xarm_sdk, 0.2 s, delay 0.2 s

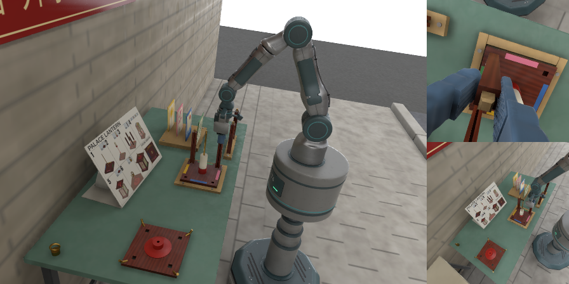R 403 -168 190, 0 0 -100, 41 91 1, 21. Base. Camera 847 1110 985, -26 -82 -51, -96 24 11
arm.set_servo_cartesian([402.9, -167.6, 190.1, 179.7, 0.0, 156.0])
arm.set_gripper_position(198)
base.move(0.0, 0.0, 0.0)

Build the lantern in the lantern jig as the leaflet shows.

arm.set_servo_cartesian([404.2, -165.4, 189.8, 179.7, 0.0, 156.0])
arm.set_gripper_position(322)
